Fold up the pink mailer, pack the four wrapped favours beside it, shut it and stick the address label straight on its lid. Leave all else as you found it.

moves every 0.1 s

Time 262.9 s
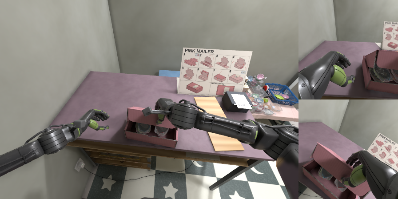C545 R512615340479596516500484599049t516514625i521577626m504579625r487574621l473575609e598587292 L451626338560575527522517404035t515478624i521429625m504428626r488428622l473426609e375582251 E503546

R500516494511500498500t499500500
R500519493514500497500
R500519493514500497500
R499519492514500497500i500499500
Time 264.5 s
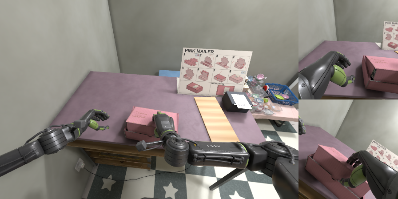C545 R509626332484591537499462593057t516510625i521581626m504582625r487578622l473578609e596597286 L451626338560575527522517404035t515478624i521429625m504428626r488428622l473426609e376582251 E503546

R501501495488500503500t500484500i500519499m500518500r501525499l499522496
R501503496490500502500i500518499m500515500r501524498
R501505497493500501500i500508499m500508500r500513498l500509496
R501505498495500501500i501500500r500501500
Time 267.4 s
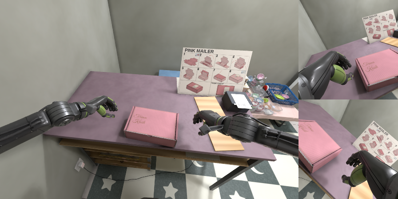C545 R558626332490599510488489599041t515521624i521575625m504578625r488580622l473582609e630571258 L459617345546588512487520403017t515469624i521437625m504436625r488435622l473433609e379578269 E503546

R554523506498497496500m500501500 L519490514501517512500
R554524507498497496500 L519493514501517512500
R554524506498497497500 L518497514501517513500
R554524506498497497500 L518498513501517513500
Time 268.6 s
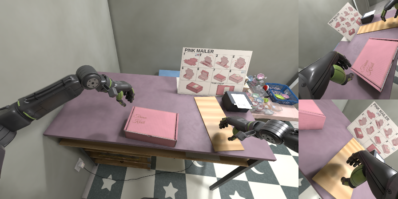C545 R597642335499600506480494598050t515514624i521579625m504579625r488580622l473582609e634565247 L474611357509600499432506427020t515471624i521436625m504436625r488435622l473433609e396576295 E503546

hold
hold
L502502501
hold
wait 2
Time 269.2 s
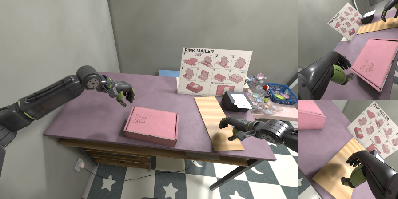C545 R597642335499600505480494598050t515514624i521579625m504579625r488580622l473582609e634565248 L475611357509600499432506427020t515471624i521436625m504436625r488435622l473433609e397577295 E503546

R502516501499500500500e499501503
R502529500e498505505
R502528500
R500520500
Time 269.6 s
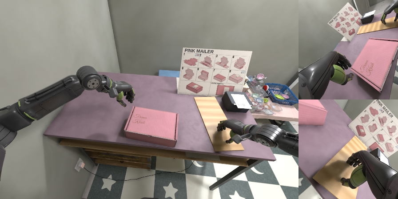C545 R597649335499600505480494598052t515512624i521579625m504579625r488580622l473582609e633568250 L475612357509600499432506427020t515471624i521436625m504436625r488435622l473433609e397577295 E503546

R495518498499502500500t500502501
R489518498499504500500t502503501
R485517498500506500500
R483516498501506501500t512504502
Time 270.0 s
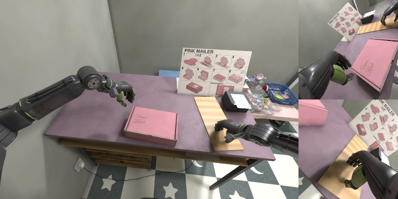C545 R594649335501600504486496599052t500512622i520578625m504579625r488580622l473582609e632570252 L475612357509600499432506427020t515471624i521436625m504436625r488435622l473433609e397577296 E503546

R479516497501506502500t518505503
R476513496501506503500i501502501
R482505496t524507503
R490494498t520506502i501498500m500499500 L500502502
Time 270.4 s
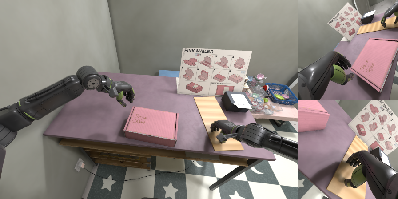C545 R587648334501600504492496600050t510515624i521580626m504579625r488580622l473582609e631573253 L475612357509600499432506427020t515471624i521436625m504436625r488435622l473433609e397577295 E503546

R501481503501501502500t515501501i501500500m499500500
R511469506t502498500m500501500 L501501501500500501500
R516466506t498497500i500501500m500501500
R515466506 L502501500
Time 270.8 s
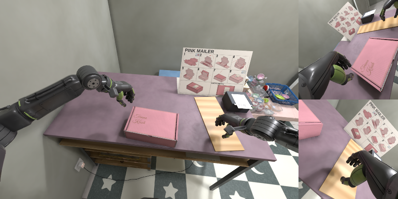C545 R591635335500600505492495600050t516515624i521579625m504580625r488580622l473582609e633567250 L475612357508600499432505427020t515471624i521436625m504436625r488435622l473433609e397577295 E503546

R514467507
R513470507
R508482505
hold
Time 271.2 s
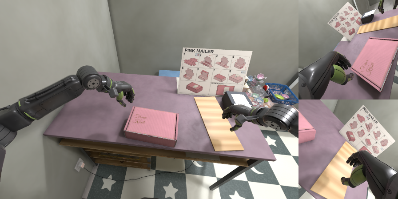C545 R594624337500600505492495600050t516514624i521579625m504580625r488580622l473582609e634563247 L475612357508600499432505427020t515471624i521436625m504436625r488435622l473433609e397577295 E503546

hold
hold
R502502501
R504503502t499505500i500495500m500494500r500495500l500494500
R516509509500503500500m500490500
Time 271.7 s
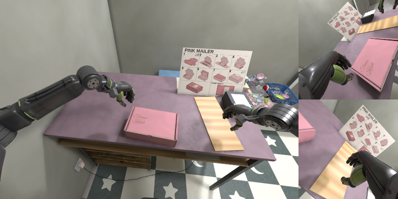C545 R595624337500600505492495600048t515515624i521578625m504578625r488579622l473581609e634563247 L475612357508600499432505427020t515471624i521436625m504436625r488435622l473433609e397577295 E503546

R529516517499506500500t500505500i500495500m500495500r500495500l500494500
R535519520499507500500t500504500i500495500m500495500r500495500l500494500
R536519521500506500500t500504500i500495500r500495500e498502508
R536519520500506500500t500504500e497502511
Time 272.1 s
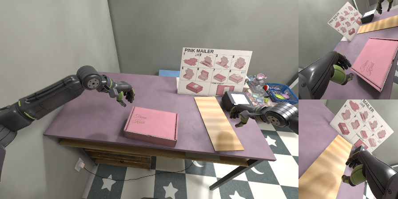C545 R610632346500600504502496600034t515522624i521570625m504570625r488571622l473572609e633565251 L475612357508600499432505427020t515471624i521436625m504436625r488435622l473433609e397577295 E503546

R534519520500506500500t500505499i500498499
R527525515499505500500t501515497i500492499m500496499
R520531511500504500500t500505499i500497500m500499500
R511534506t500497501i500502501m500501500
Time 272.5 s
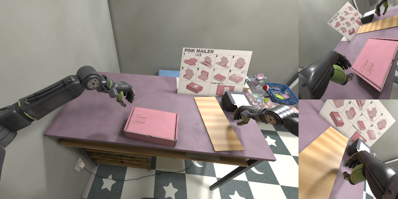C545 R620643351500600504509496599021t515531623i521565625m504568625r488570622l473572609e631569256 L474612357508600499432505427020t515471624i521436625m504436625r488435622l473433609e396577295 E503546

R504534502
R501528501
R501520501i500501500
R502512501
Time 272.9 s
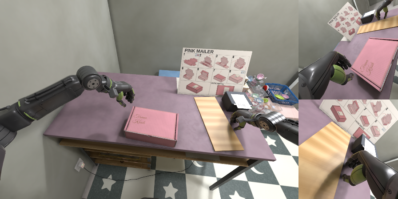C545 R620651352500600504510496599031t514524624i521569626m504570625r488570622l473572609e629574259 L475612357509600499432505427020t515471624i521436625m504436625r488435622l473433609e397577295 E503546

R502512500
hold
R502512500499500500500
hold
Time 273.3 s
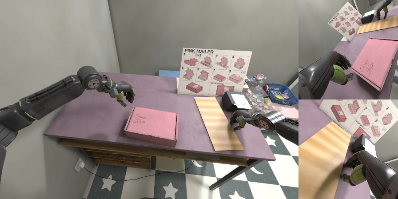C545 R621651352500600504510496599030t514524624i521569626m504570625r488570622l473572609e629574260 L475612357508600499432505427020t515471624i521436625m504436625r488435622l473433609e397577296 E503546

R502511500i500499500r500497500l500498500
R499508500t502510498i500494498m500498499
R495505500t503523493i499487496m500494498
R489504500501502500500t506536486i499481494m500490497
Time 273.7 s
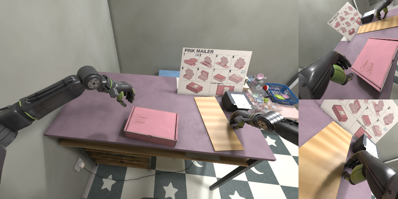C545 R618651351500600503510497599009t516539620i521560623m504566624r488567622l473570609e629574259 L475612357508600499432505427020t515471624i521436625m504436625r488435622l473433609e397577295 E503546

R486502500501505500500t504529487i499485495m500491497
R484500498500506500500t498481506i501510503m500503502
R484500498500505500500
R484501498500505500500t499479507
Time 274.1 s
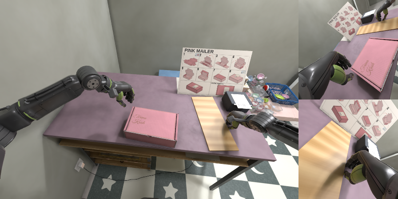C545 R611651350501600503518497598019t514532623i521565625m504566625r488567622l473570609e628575258 L474612356508600499432505427020t515471624i521436625m504436625r488435622l473433609e396577295 E503546

R486501499500505500500t500490503i500505502
R494493500t501494501i500503501
R503483500t502495501
R506475496t501498500i500499499
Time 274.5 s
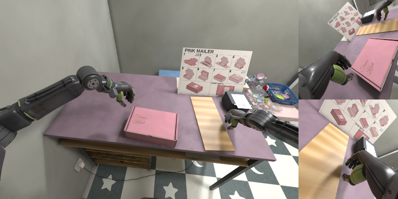C545 R609645349501600504522496598028t515525625i521569626m504566625r488567622l473570609e629575257 L475612357508600499432505427020t515471624i521436625m504436625r488435622l473433609e397577295 E503546

R504472492t500501500i500498500
R501470490t500502500
R501469491
R501469491
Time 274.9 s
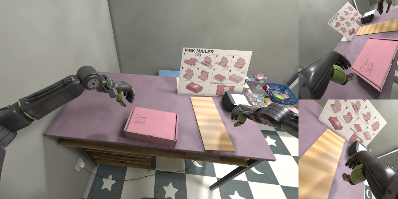C545 R609631345501600504522496598026t515526625i521567626m504566625r488567622l473570609e632568252 L475612357508600499432505427020t515471624i521436625m504436625r488435622l473433609e397577295 E503546

R500473491
R501484495
R501496499
hold
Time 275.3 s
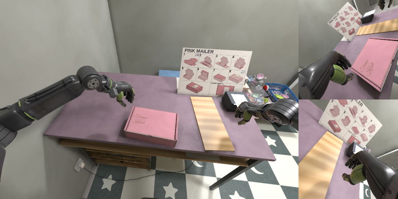C545 R609625342501600503521496598025t515526625i521567626m504566625r488567622l473570609e634564249 L475612357508600499432505427020t515471624i521436625m504436625r488435622l473433609e397577295 E503546

hold
R502502502500501500500 B500499500
B498492497
B496479492
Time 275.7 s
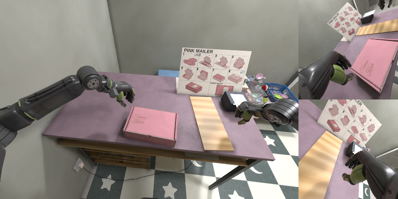C546 R610624342501600503522496597025t515526625i521567626m504566625r488567622l473570609e635564248 L475612357509600499432505427020t515471624i521436625m504436625r488435622l473433609e398577295 E503546

R504503500 B493465487
B491456484
B491455483
B493462486
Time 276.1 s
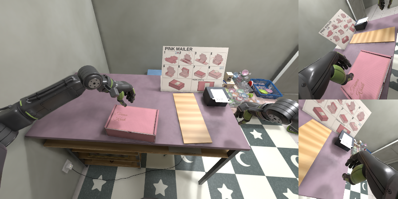C545 R608625344500600504523496597025t515526625i521567626m504566625r488567622l473570609e628564254 L474611358508600500432505427020t515471624i521436625m504436625r488435622l473433609e391577299 E503546

B495473491
B498488497
hold
hold
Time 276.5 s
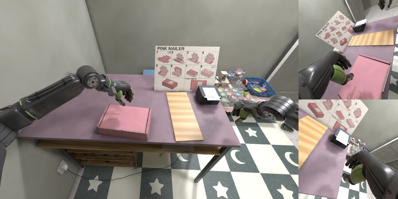C545 R606625346501600503522497597025t515526625i521567626m504566625r488567622l473570609e630566256 L472612361508600499432505427020t515471624i521436625m504436625r488435622l473433609e395577299 E503546

hold
hold
hold
hold
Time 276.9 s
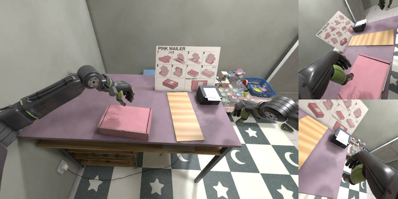C545 R608625346501600503522496597025t515526625i521567626m504566625r488567622l473570609e631566255 L473612360508600499432505427020t515471624i521436625m504436625r488435622l473433609e395577299 E503546

hold
hold
hold
R499501502 L499502502
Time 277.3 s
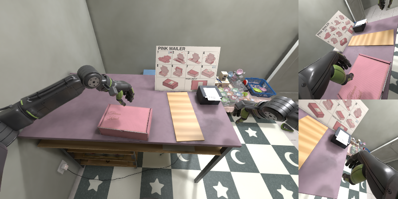C545 R607625346501600503522497597025t515526625i521567626m504566625r488567622l473570609e631566256 L473612360508600499432505427020t515471624i521436625m504436625r488435622l473433609e395577300 E503546

R498502502500499500500
R495503504501497501500
R491506506502494503500
R486507509503491505500
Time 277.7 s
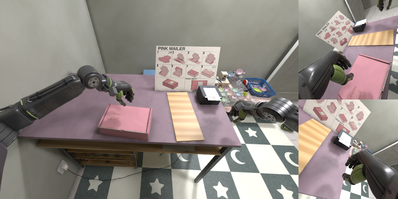C545 R605626347499600505518495598025t515526625i521567626m504566625r488567622l473570609e631566256 L473612360508600499432505427020t515471624i521436625m504436625r488435622l473433609e395577300 E503546

R481508512505488506500
R478508514507486507500
R477508515510485508500
R477506517514485508500e502504489
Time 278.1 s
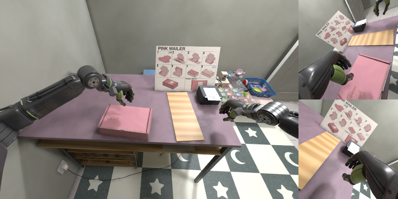C545 R594629354485597516496483598025t515526625i521567626m504566625r488567622l473570609e630569258 L473612360508600499432505427020t515471624i521436625m504436625r488435622l473433609e395577300 E503546

R479503519517487508500e502505488
R484499521519489507500e501506490
R490497521521492506500e501506490
R496496521523495505500
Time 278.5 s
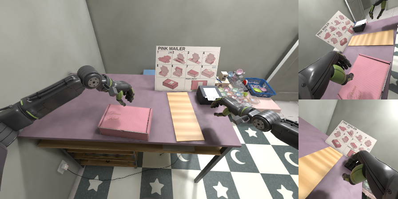C545 R587628361473589537485458589025t515526625i521567626m504566625r488567622l473570609e628574259 L473612360508600499432505427020t515471624i521436625m504436625r488435622l473433609e395577300 E503546

R501494520524498504500e501507489
R508492518524502503500e501509486
R514494515523505501500e501509485
R518495511521508499500e501508486
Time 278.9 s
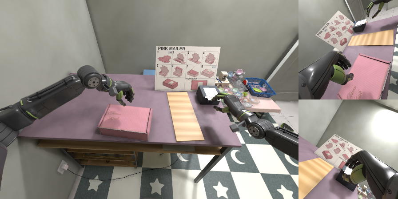C545 R589622369472567569488426567025t515526625i521567626m504567625r488567622l473570609e626580259 L473612360508600499432505427020t515471624i521436625m504436625r488435622l473433609e395577300 E503546

R520496509519510498500e501506487
R521497506516510498500e502503488
R519498504512509498500e503501488
R515500502509508498500e504500488
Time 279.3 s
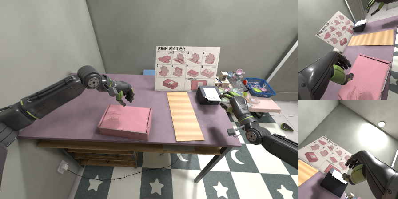C545 R598620371485551585494414551025t515526625i521567626m504567625r488567622l473570609e624585258 L473612360508600499432505427020t515471624i521436625m504436625r488435622l473433609e395577299 E503546

R511501502507507498500e505497489
R507502502e505496490
R502501502501501499500e506493489
hold
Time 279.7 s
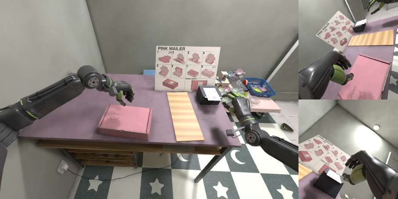C545 R601619371491547588495412547025t515526625i521567626m504567625r488567622l473570609e624586258 L473612360508600499432505427020t515471624i521436625m504436625r488435622l473433609e395577300 E503546

hold
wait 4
R499502502
hold
hold
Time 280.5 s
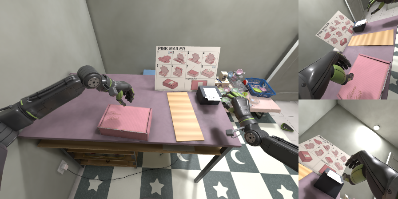C545 R601619371490547588495412547025t515526625i521567626m504567625r488567622l473570609e624586258 L473612360508600499432505427020t515471624i521436625m504436625r488435622l473433609e395577300 E503546

R500504502
R499515505
R497526508
R497530511
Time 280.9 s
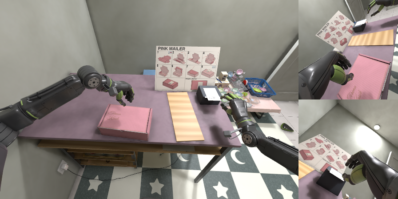C545 R600624372490547588495412547025t515526625i521567626m504567625r488567622l473570609e621589260 L473612360508600499432505427020t515471624i521436625m504436625r488435622l473433609e395577300 E503546

R497528512500501500500
R497522517
R498515522
R498508522
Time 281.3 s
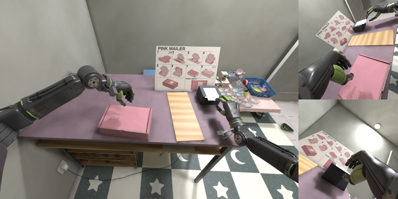C545 R599633379491547588496412546025t515526625i521567626m504567625r488567622l473570609e614595267 L473612360508600499432505427020t515471624i521436625m504436625r488435622l473433609e395577299 E503546

R498506519
R499505518
R500504517
R500504511
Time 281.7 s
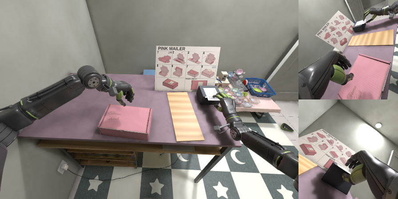C545 R598634386491547588496412547025t515526625i521567626m504567625r488567622l473570609e610597273 L473612360508600499432505427020t515471624i521436625m504436625r488435622l473433609e395577299 E503546

hold
hold
hold
hold
Rt500506500i500493500m500495501r500495500l500496500
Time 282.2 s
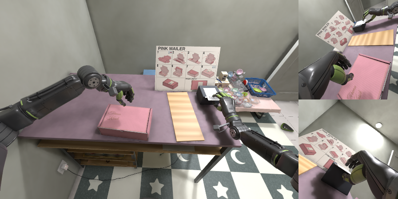C545 R598634386491547588496412547025t515527625i521566626m504566625r488567622l473570609e609597274 L473612360508600499432505427020t515471624i521436625m504436625r488435622l473433609e395577299 E503546

Rm500495501
Rt500506500i500493500m500495500r500495500l500495500
Rt500505499i500493499m500493499r500495500l500496500
Rt500505500i500493500r500495500l500496500
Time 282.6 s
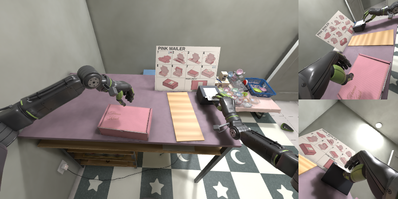C545 R598634386491547588496412547009t515534624i521557626m504558625r488560622l473564609e609597273 L473612360508600499432505427020t515471624i521436625m504436625r488435622l473433609e395577299 E503546

Rt500504500i500494500m500494500r500495500l500496500
Rt500504500i500495500m500495500r500495500l500496500
Rt499505500m500495500r500495500l500496500
Rt500501500i500497499m500499500r500493500l500494500
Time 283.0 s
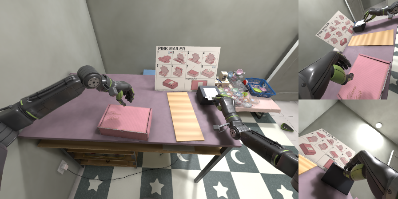C545 R598634386491547588496412547000t515537625i521553626m504553626r488554622l473559609e609597274 L473612360508600499432505427020t515471624i521436625m504436625r488435622l473433609e395577299 E503546

Rt500506498i500494498m500500499r500492500l500490500
Rt501511495i499492497m500498498
Rt501515494i499491496r500497499
R500504503r500496498l500498500
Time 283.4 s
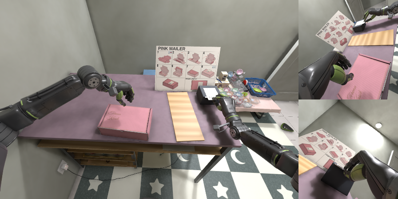C545 R598634386491547588496412546000t515538624i521551626m504552624r487549622l473550609e609597274 L473612360508600499432505427020t515471624i521436625m504436625r488435622l473433609e395577299 E503546

Rt501515495i499491497m500498499
Rt501514495
hold
hold
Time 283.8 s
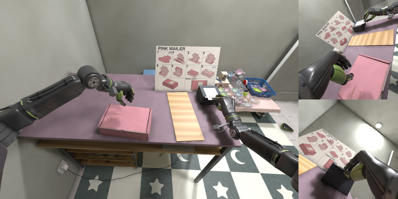C545 R598634386491547588495412546000t515538624i521551626m504551624r487549622l473549609e609597274 L473612360508600499432505427020t515471624i521436625m504436625r488435622l473433609e395577299 E503546

hold
R501497501 L485501504500499500500
R501489498 L472501505500498500500
R501483494501500500500e524486477 L466501506500498500500
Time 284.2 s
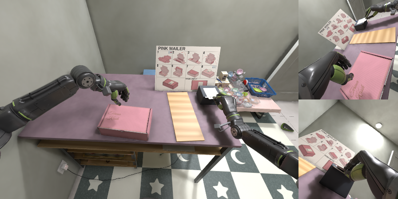C545 R598630385491547588495412547000t515540624i521550626m504552624r487547622l473549609e611596272 L466612361508600499433505426020t515471624i521436625m504436625r488435622l473433609e392576296 E503546

R502480491503500500500 L467501505500498500500
R502478491505500501500m501497499 L467501506500498500500
R499477490506500501500 L466502506499498500500
R488480489505500501500 L466502506499498500500
